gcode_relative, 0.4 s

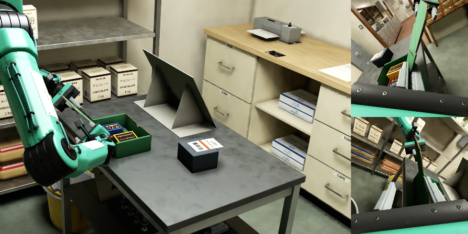R 331 -149 1002, 16 97 -18, 75 0 66, 60. L 401 92 982, 18 -97 -19, -75 -1 -67, 6. Base. Camera -237 -1539 1763, 51 75 -42, 84 -53 6

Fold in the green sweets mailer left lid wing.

T1 G91 G1 X42.1 Y4.4 Z-38.7 A-0.2 B-0.4 C-0.3 S59.8
T2 G91 G1 X0.0 Y0.0 Z0.0 A0.0 B0.0 C0.0 S0.0
